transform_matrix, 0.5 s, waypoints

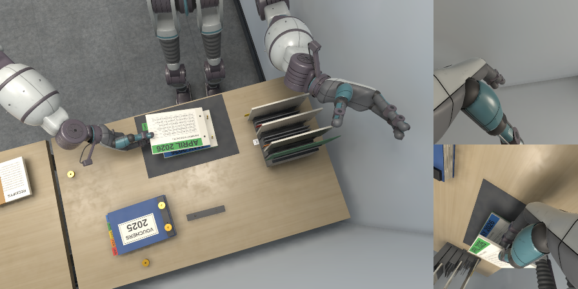R 438 -187 105, -7 100 -2, 3 -2 -100, 1, tips 21 46 154, 30 67 155, 6 68 154. L 574 372 524, 81 -17 56, -22 -97 2, 119, tips 21 14 152, 30 -130 154, 6 -130 154. Base. Camera 703 12 1189, -19 3 -98, 13 99 1
right matrix: 0.997 0.025 -0.075 0.438 0.075 -0.020 0.997 -0.187 0.024 -0.999 -0.022 0.105; gripper: 0.001; thumb: 0.021 0.046 0.154; index: 0.030 0.067 0.155; middle: 0.006 0.068 0.154
left matrix: -0.540 -0.224 0.811 0.574 0.143 -0.974 -0.174 0.372 0.829 0.022 0.558 0.524; gripper: 0.119; thumb: 0.021 0.014 0.152; index: 0.030 -0.130 0.154; middle: 0.006 -0.130 0.154
base: 0.000 0.000 0.000

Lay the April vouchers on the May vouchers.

right matrix: 0.997 -0.002 -0.079 0.438 0.079 0.021 0.997 -0.166 0.000 -1.000 0.021 0.096; gripper: 0.000; thumb: 0.025 0.075 0.142; index: 0.029 0.050 0.148; middle: 0.006 0.060 0.151
left matrix: -0.541 -0.224 0.811 0.574 0.143 -0.974 -0.174 0.371 0.829 0.022 0.559 0.524; thumb: 0.021 0.013 0.152
